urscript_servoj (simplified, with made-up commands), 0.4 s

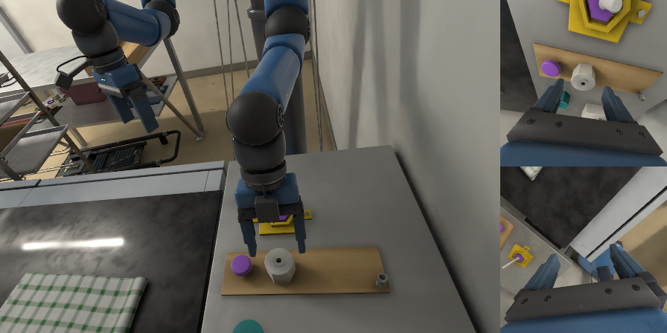R joints -32 28 89 1 -112 -146, 521 61 201, 6 5 -100, -4 -100 -6, 94. L joints 23 18 79 -4 -78 12, 571 446 78, 27 19 -94, -58 81 0, 72. Torso joints 804. Base. Camera 754 632 510, -50 -54 -68, -59 78 -19
right: servoj([-0.5547, 0.4837, 1.5510, 0.0157, -1.9549, -2.5425])
right: rq_move(0)
left: servoj([0.4095, 0.3225, 1.3753, -0.0711, -1.3692, 0.2118])
left: rq_move(59)
set_torso([0.804])
set_base([0.000, 0.000, 0.0000])

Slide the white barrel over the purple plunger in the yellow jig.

left: servoj([0.4112, 0.3398, 1.3348, -0.0707, -1.3425, 0.2098])
set_base([0.000, 0.000, 0.0002])
